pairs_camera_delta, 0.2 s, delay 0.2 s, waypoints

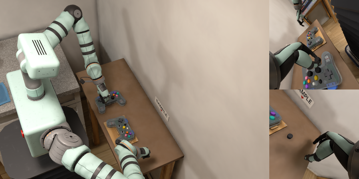R 36 332 1515, -3 63 78, 91 -31 29, 30, tips 13 10 105, 13 69 105, 5 37 62. L -168 63 1717, -4 62 78, -65 -61 45, 7, tips 12 -25 105, 13 -51 106, 6 -37 54. Base. Camera 1452, 3 -63 -78

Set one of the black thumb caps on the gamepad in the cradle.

R: position x=+0 y=+0 z=+0 rotation rx=+0.1 ry=+0.5 rz=-0.3 grip=+1 thumb thumb_x=+0 thumb_y=+0 thumb_z=+0 index index_x=+0 index_y=+0 index_z=+0 middle middle_x=+0 middle_y=+0 middle_z=-1 | L: position x=+62 y=+76 z=-58 rotation rx=-0.4 ry=+0.6 rz=-0.4 grip=-7 thumb thumb_x=+0 thumb_y=-7 thumb_z=-2 index index_x=+1 index_y=+8 index_z=-2 middle middle_x=+0 middle_y=+0 middle_z=+0 | base forward=+0 left=+0 turn_left=-0.1
